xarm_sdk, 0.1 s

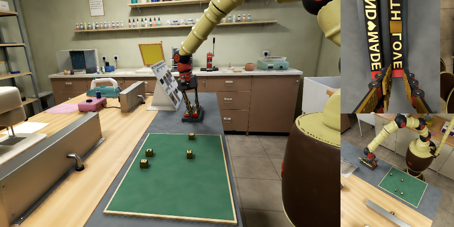R 617 -221 55, -21 -4 -98, -95 -24 21, 23. Base. Camera 246 771 400, 43 -84 -32, -89 -45 -4
arm.set_servo_cartesian([617.4, -220.9, 55.0, 167.8, 0.4, -76.2])
arm.set_gripper_position(150)
base.move(0.0, 0.0, 0.0)

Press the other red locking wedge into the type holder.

arm.set_servo_cartesian([617.8, -220.6, 52.3, 168.8, 0.3, -76.2])
arm.set_gripper_position(113)
